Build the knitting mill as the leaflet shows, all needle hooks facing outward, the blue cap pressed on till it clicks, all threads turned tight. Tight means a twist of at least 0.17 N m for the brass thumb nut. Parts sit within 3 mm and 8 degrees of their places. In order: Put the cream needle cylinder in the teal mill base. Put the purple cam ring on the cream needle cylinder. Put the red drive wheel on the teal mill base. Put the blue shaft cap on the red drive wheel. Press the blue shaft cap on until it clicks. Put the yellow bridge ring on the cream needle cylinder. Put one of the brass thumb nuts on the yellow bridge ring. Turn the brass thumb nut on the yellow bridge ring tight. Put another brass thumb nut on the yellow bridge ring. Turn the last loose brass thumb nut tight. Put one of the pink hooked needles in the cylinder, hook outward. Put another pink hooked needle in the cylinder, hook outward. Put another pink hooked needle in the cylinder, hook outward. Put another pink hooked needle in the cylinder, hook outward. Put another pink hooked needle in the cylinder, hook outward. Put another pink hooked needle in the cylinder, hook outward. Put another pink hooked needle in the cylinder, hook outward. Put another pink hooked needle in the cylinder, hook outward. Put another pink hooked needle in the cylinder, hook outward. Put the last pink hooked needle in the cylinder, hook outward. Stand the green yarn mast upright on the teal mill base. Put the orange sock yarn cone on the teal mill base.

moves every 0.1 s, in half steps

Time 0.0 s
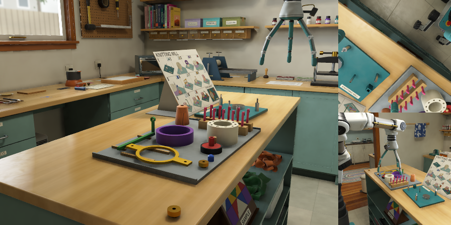C513 R609520533500600500461500408175t500404700i583548700m417548700e697441518

R502498496
hold
R503500499499502502500
R504502502496504503500e511520513
R504508505495506504500e518534521
R508512506492510507500e524550528
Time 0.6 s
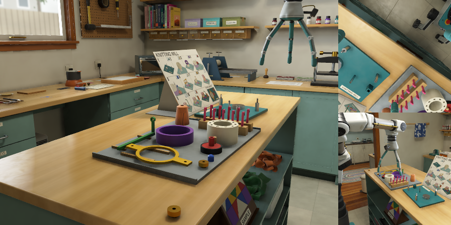C513 R609520533499600498460498408175t500404700i583548700m417548700e698442519

R507520508489512508500e529564535
R506526510486514510500e531578541
R503534508483516511500e527590548
R495540504481516510500e522602552
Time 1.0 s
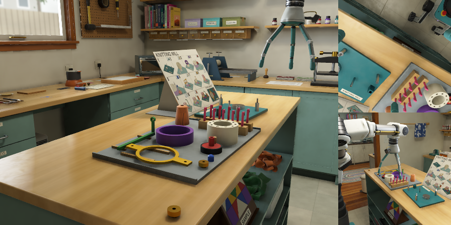C513 R610524534494600493454491412175t500404700i583548700m417548700e703453525

R487548500479514510500e515612557
R477552492477512509500e502622562
R464556486476510508500e489630564
R454556476476508508500e469632563
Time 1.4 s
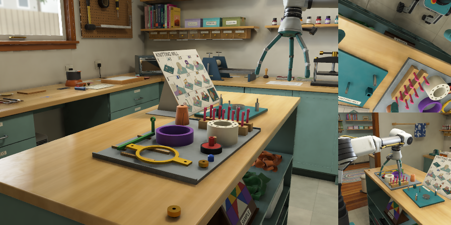C513 R606533534486597479448475418175t500404700i583548700m417548700e704472535

R439556466478506504500e449628564
R426552457478502502500e427622561
R415546447482496500500e408610560
R408538439488492498500
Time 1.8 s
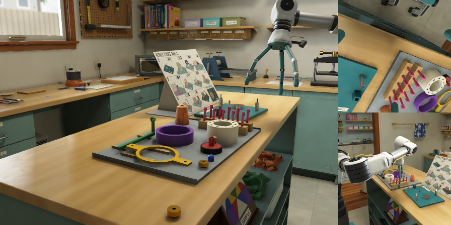C513 R595542527484593467447464423175t500404700i583548700m417548700e694493545

R402528429493490496500e378578549
R401518421497488494500e364556540
R401510417502486492500e360538531
R403500418508486493500e354516521
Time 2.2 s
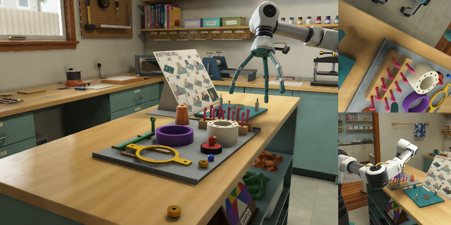C513 R581546517488592463450462422175t500404700i583548700m417548700e671505553

R409492419515486492500e354500512
R417486421519486494500e357484502
R426482425523486494500e369468495
R432480431525488495500e376460487
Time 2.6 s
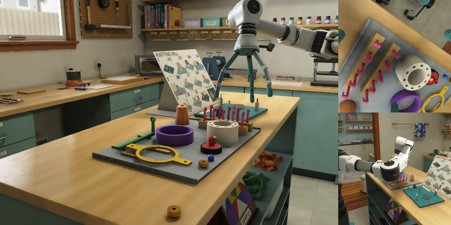C513 R565545504496596471456473414175t500404700i583548700m417548700e646503554

R442476438527490496500e390448481
R451476447529494497500e406444478
R458474455528496499500e418444475
R465476464525496500500e432450476
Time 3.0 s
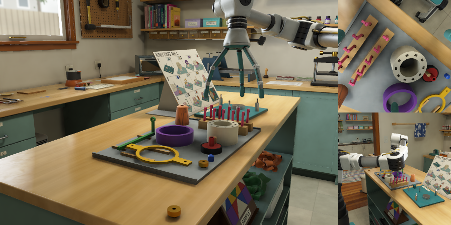C513 R557542496500599484460486410175t500404700i583548700m417548700e628494551

R471480469522496500500e446460479
R478482477518498500500e458466481
R484486483515498501500e472472485
R493490487
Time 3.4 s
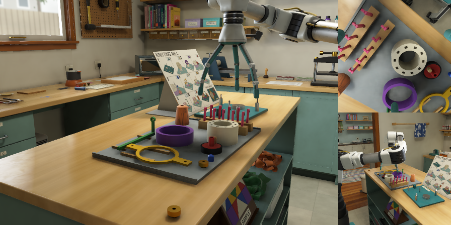C513 R552539493500600498461498408175t500404700i583548700m417548700e619488547

hold
R500496496
hold
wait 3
R502496496
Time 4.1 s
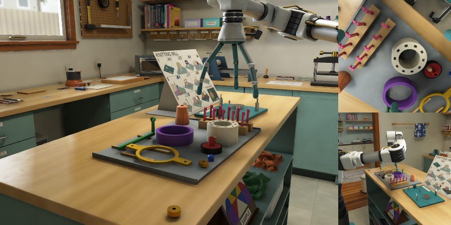C513 R551539492500600500462500408175t500404700i583548700m417548700e618486546

R503496495
hold
hold
hold
R502478496t500502500i498499500m502499500
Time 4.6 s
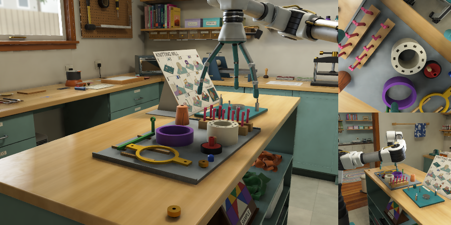C513 R551539492500600500462500408175t500404700i583548700m417548700e618486546

R498460495t500508500i493496500m507496500
R490448479t500512500i490494500m510494500e486464488
R481456463500498500500t500511500i490495500m510494500
R473484452503496499500t500511500i491495500m509495500e466464475
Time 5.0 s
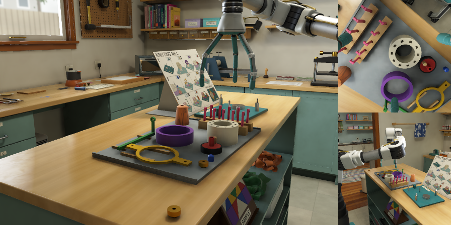C513 R549532489500600500462500408152t500417700i571541700m429541700e616482544

R470514449501494498500t500511500i490495500m510495500
R475542458500494500500t500511500i491494500m509495500
R484560469500494500500t500511500i491494500m509495500
R492570480499494502500t500511500i491494500m509494500
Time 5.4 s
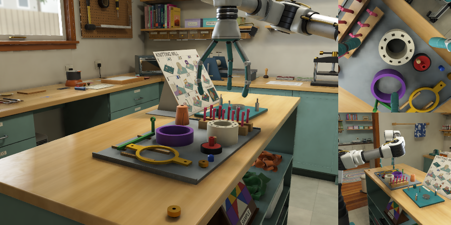C513 R545539483501600500465500406124t500432700i560534700m440535700e610481541

R496574487502494501500t500504500i494497500m506496500
R497576492500494500500t500517500i478488500m522487500
R499576493500494500500t500502500i498499500m502499500
R500570496t500511499i488493499m512493499
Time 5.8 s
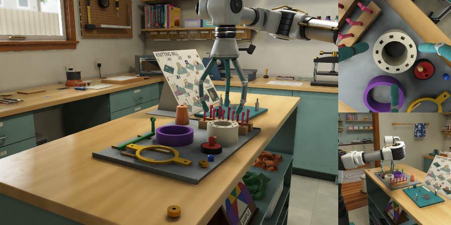C513 R545551481501600500468500405097t500443700i547527700m453527700e608486542

R502560496t500493499i510505499m490506499
R502538496t500495500
Ri509505500
hold
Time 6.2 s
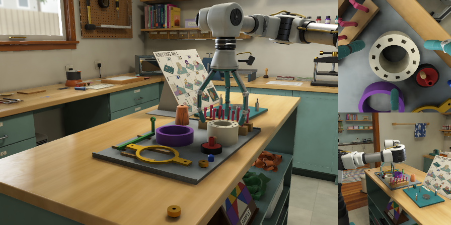C513 R545558481500600500469500405111t500438700i554531699m446531699e608490542

hold
R501498498
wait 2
R499512497502498501500
R499526497
R501538498
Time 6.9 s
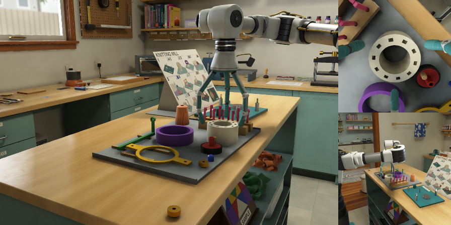C513 R545560482500600501469501405112t500438700i554531699m446531699e608491542

R501538498
R501526498499500502500
hold
hold
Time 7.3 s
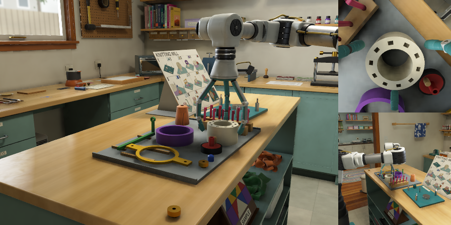C513 R545565482500600500470500405112t500438700i554531699m446531699e608494543

Rt500502500i497499500m503498500
Rt500505500i495498500m505497500
hold
Rt500505500i496497500m505497500
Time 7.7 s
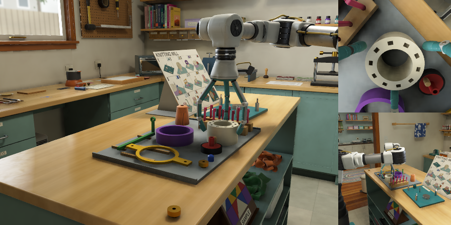C513 R545565482499600500470500405103t500442700i550529699m450529699e609494543

Rt500505500i496497500m505497500
Rt500505500i496497500m505497500
Rt500505500i495498500m505497500
Rt500505500i495498500m505497500
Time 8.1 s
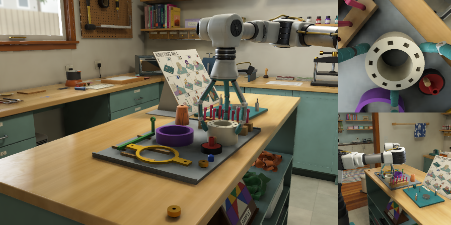C513 R545565482499600500470500405092t500448700i546526699m455526699e609494543

Rt500500499i499500500m500500501
Rt500506500i492495500m508495500
Rt500513499i484490498m517490498
Rt500518498i477486497m524487496
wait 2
Rm522486496
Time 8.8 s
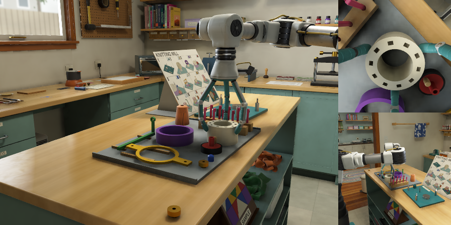C513 R545565482499600500470500405088t500450699i544525699m457525699e609494543

Ri477487497
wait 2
R502478496e503486499
R503456499
R505418512
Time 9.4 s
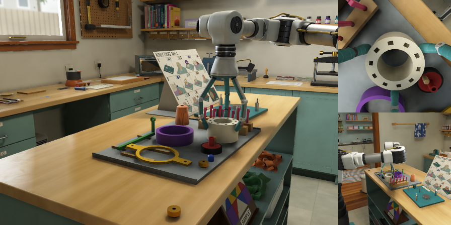C513 R545561482500600500470500405088t500450699i544526699m457525699e609492543

R510390528
R521386563500502500500
R532400594
R541434621
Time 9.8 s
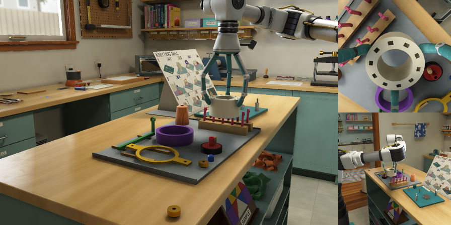C513 R548545492499600500469500405088t500450699i544526699m457525699e616486545

R546462637501504498500
R547482644e612510536
R549492645e610512530
R549494645502504501500
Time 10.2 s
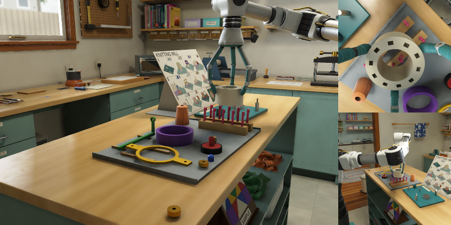C513 R555542513500600500467500405088t500450699i544526699m457525699e633487551

R549498645
R548496647502504501500
R549496645
R550496646503504499500
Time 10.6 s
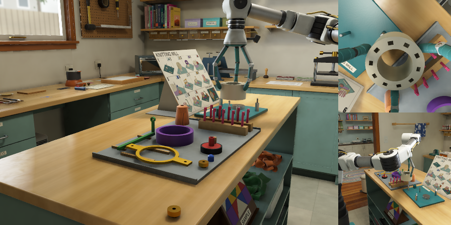C513 R563542538499600500466499406088t500450699i544526699m457525699e648491554

R548496647503504499500
R548496647503504499500
R549498645502504501500
R549506645e533506501
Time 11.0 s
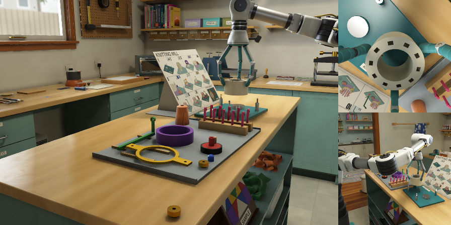C513 R571542565499600500463499407088t500450699i544526699m457525699e656493554

R547518639502504501500e525504500
R541544621
R533568596
R523574559
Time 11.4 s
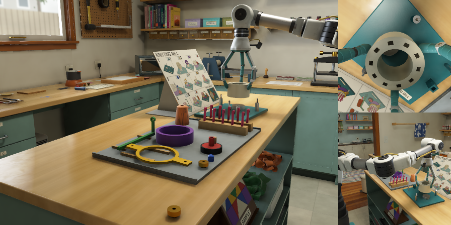C513 R577548583499600500462499407088t500450699i544526699m457525699e660494554

R512560529
R503534506
hold
hold
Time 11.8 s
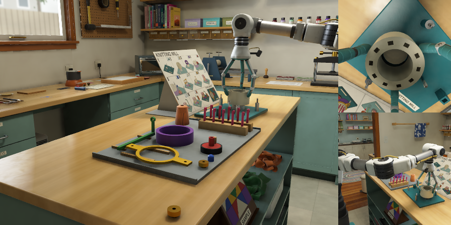C513 R579557587499600500462500407088t500450699i544526699m457525699e662497554

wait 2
R500498496500502500500
R500502496498502499500
R500504496
R500506496
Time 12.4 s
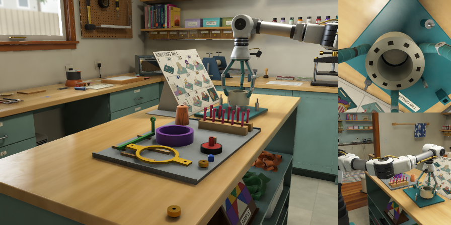C513 R579558587499600500461500408088t500450699i544526699m457525699e662497554

R502506496
R502506496
R502504496
R502504496
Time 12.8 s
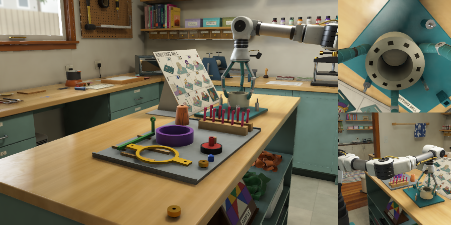C513 R579559587500600500461499408088t500450699i544526699m457525699e662497554

R502506496
R502506496
R502508496
R500506496
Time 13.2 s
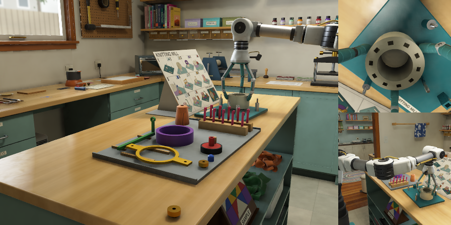C513 R579561587499600500461499408088t500450699i544526699m457525699e662498554

R502506496
R502506496
R502504496
hold
